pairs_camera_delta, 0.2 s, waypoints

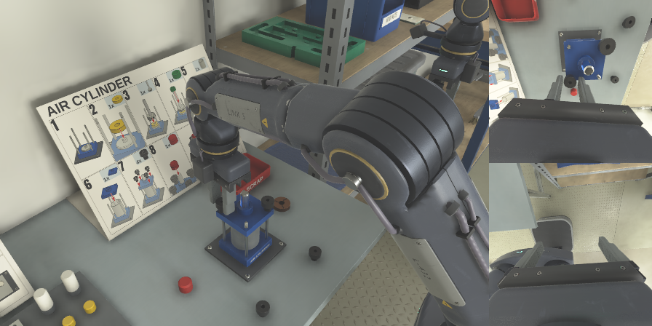R 415 -117 850, 1 78 62, 67 -47 58, 110. L -42 71 736, 1 78 62, 65 47 -60, 30. Base. Camera 650, -1 -78 -62

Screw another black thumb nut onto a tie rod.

R: position x=+0 y=+0 z=+0 | L: position x=+0 y=-1 z=+0 rotation rx=-0.4 ry=-23.8 rz=-19.0 | base forward=+0 left=+0 turn_left=+0.0
